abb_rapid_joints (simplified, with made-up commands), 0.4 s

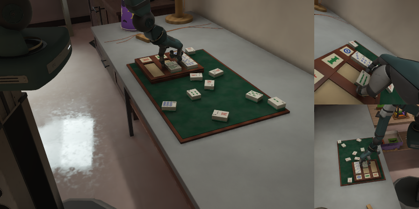R joints -37 44 120 -23 17, 463 334 917, -6 17 -98, 92 40 1, 32, tips 15 15 124, 15 78 125, 7 45 64. Torso joints 747. Base. Camera 489 -762 1412, -7 84 -53, 100 5 -6
MoveAbsJ [-37.0,44.2,119.6,-22.7,17.2], v10, fine, tool0;
g_MoveTo 31.7;
Set_thumb [15.0,15.0,124.4];
Set_index [14.5,78.4,125.3];
Set_middle [6.6,44.8,63.6];
Set_torso [747.2];
Set_base [0.0,0.0,0.0];

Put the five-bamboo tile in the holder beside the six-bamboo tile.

MoveAbsJ [-33.3,40.3,118.0,-15.9,10.4], v150, fine, tool0;
g_MoveTo 29.7;
Set_thumb [15.0,17.2,124.3];
Set_index [15.0,76.4,125.2];
Set_middle [6.6,43.6,73.6];
Set_base [0.2,0.0,0.0];
